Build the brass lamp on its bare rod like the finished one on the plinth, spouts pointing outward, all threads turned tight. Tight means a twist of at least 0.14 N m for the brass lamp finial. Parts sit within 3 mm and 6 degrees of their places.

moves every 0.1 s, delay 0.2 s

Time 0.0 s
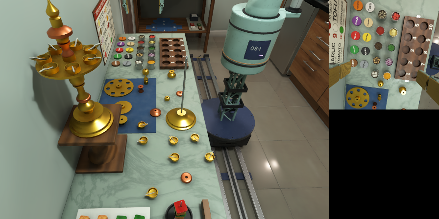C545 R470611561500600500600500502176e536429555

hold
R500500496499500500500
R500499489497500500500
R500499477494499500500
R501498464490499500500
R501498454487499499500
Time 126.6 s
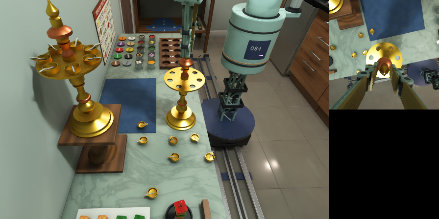C545 R520591419500600500518500598035e575422481

R500500501500459500500
R500500500500460500500
R500500500500470500500
R500500500500501500500
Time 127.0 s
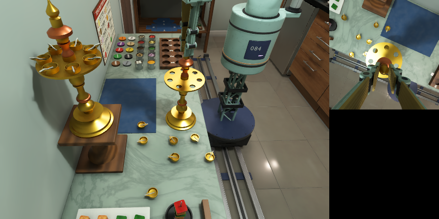C545 R520591419500600500457500590025e575422481

R500500500500529500500
R500500500500540500500
R500500500500540500500
R500500500500540500500
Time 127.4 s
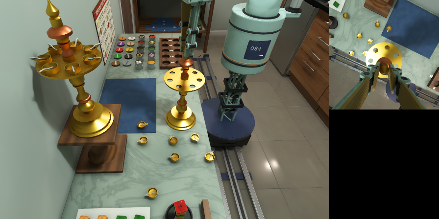C545 R520591419500600500483500598025e575422481

R500500499500540500500
R500500499500540500500
R500500499500540500500
R500500499500541500500
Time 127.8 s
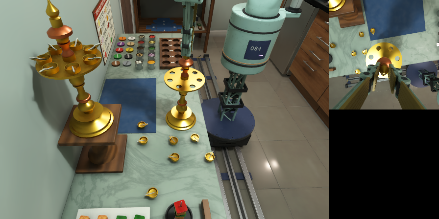C545 R520591419500600500535500594025e575422481

R500500499500541500500
R500500499500540500500
R500500499500540500500
R500500499500540500500
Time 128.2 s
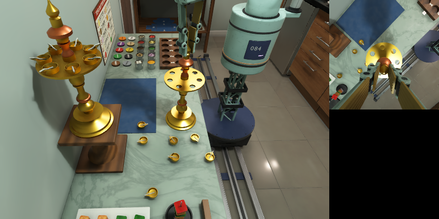C545 R520591419500600500587500549025e575422481

R499500499500540500500
R499500499500540500500
R499500498500540500500
R499500498500540500500
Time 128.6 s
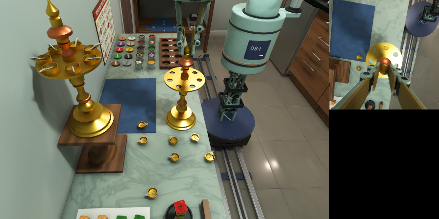C545 R520591419500600500599500490025e575422481

R499500499499540500500
R499500499499541500500
R499500499500541500500
R499500499500540500500
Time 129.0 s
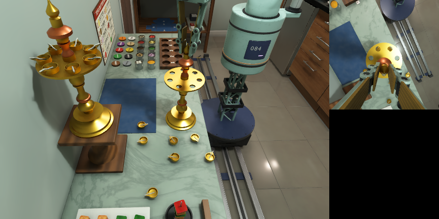C545 R520591419500600500575500434025e575422481

R499500499500540500500
R499500499500540500500
R498500499500540500500
R498500499500540501500
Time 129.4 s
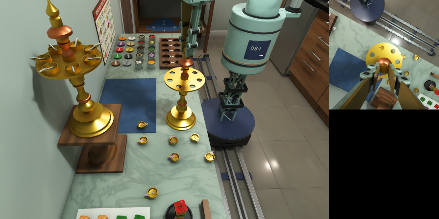C545 R520591419500600500523500403025e575422481

R498500499500540501500
R499500499500541500500
R498500500500541500500
R498499500500540500500
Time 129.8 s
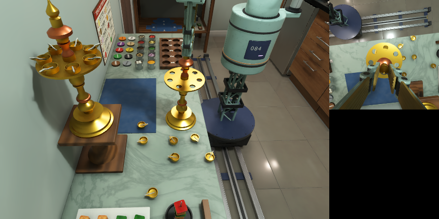C545 R520591419500600500462500408025e575422481

R499499500500540500500
R499499500500540501500
R499499500500540501500
R499499500500540500500
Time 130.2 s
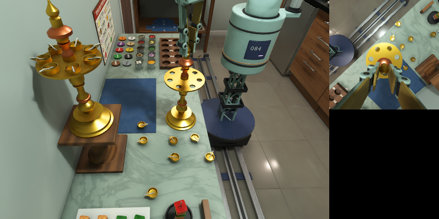C545 R520591419500600500415500447025e575422481

R499499500500540500500
R499499500500540500500
R499499500500540500500
R499499500500540500510
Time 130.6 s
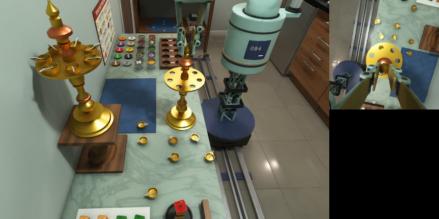C545 R520591419500600500400500498025e575423480

R499499500500530500500
R500499500500516500500
R501500500500506500500
hold
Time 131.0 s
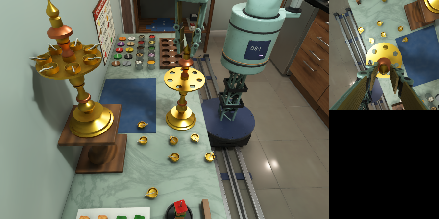C545 R520591419500600500412500548035e575423481

hold
R500500501500483500500
R500500500500466500500
R500500500500459500500
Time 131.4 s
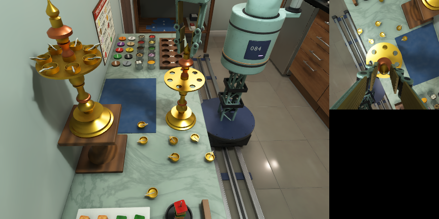C545 R520591419500600500411500546035e575423480

R500500500500459500500
R500500500500460500500
R500500500500460500500
R500500500500459500500
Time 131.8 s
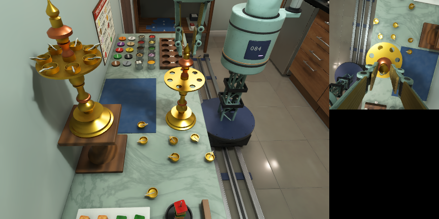C545 R520591419500600500402500479035e575423480

R500500500500460500500
R500500500500460500500
R500500500500460500500
R500500500500460500500
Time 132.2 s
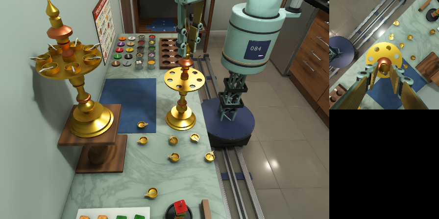C545 R520591419500600500427500432035e575422480

R500500500500460500500
R500500500500460500500
R500500500500460500500
R500500500500459500500
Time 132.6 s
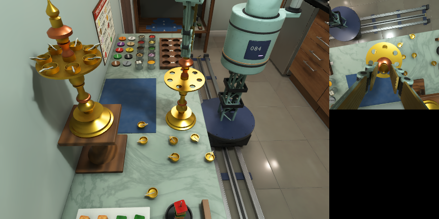C545 R520591419500600500487500401035e575422481

R500500500500459500500
R500500500500460500500
R500500500500460500500
R499500500500460500500
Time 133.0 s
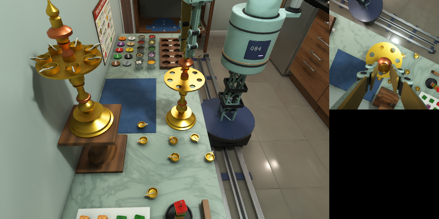C545 R520591419500600500541500409035e575422481

R500500500500460500500
R500500500500460500500
R500500500500460500500
R500500500500460500500
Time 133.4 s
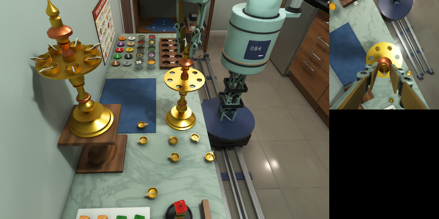C545 R520591419500600500590500456035e575422481

R500500500500460500500
R500500500500460500500
R500500500500460500500
R500500500500460500500
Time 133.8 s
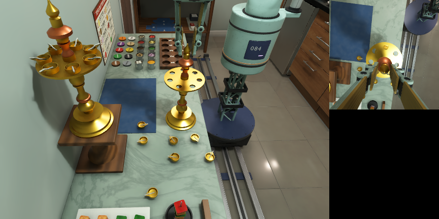C545 R520591419500600500599500516035e575422481

R500500500500460500500
R500500500500459500500
R500500500500460500500
R500500500500460500500
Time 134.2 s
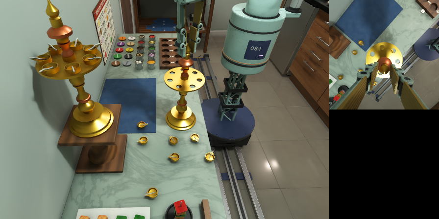C545 R520591419500600500571500570035e575422481

R500500500500460500500
R500500500500460500500
R500500500500460500500
R500500500500460500465
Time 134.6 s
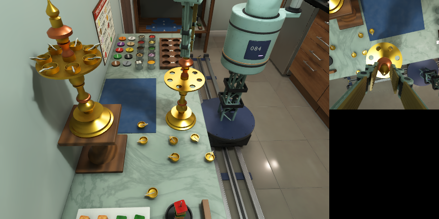C545 R520591419500600500517500598035e575423481

R500500500500460500500
R500500500500460500500
R500500500500470500500
R500500500500500500500
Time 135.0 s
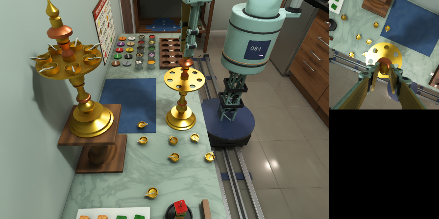C545 R520591419500600500464500593026e575423480

R500500500500528500500
R500500500500540500500
R500500500500542500500
R500500500500541500500
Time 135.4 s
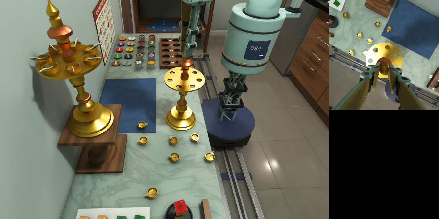C545 R520591419500600500474500597025e575423480

R500500500500540500500
R500500499500540500500
R500500499500540500500
R500500499500540500500
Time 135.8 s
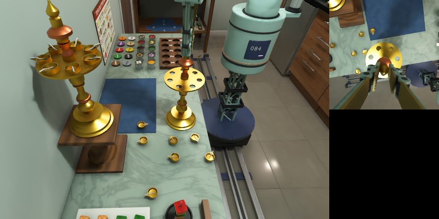C545 R520591419501600500543500590025e575423481

R500500499500540500500
R500500499500540500500
R500500499500540500500
R500500499500540500500
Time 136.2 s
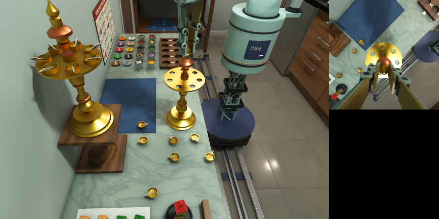C545 R520591419500600500587500549025e575422481

R500500498500540500500
R499500498500540500500
R499500498500540500500
R499500499500541500500
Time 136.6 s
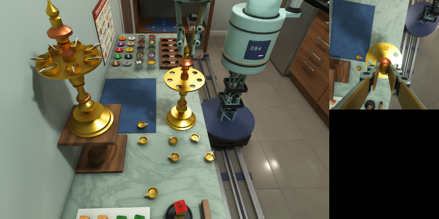C545 R520591419500600500599500490025e575422481

R499500498500541500500
R499500498500540501500
R499500499500540501500
R499499499499540501500
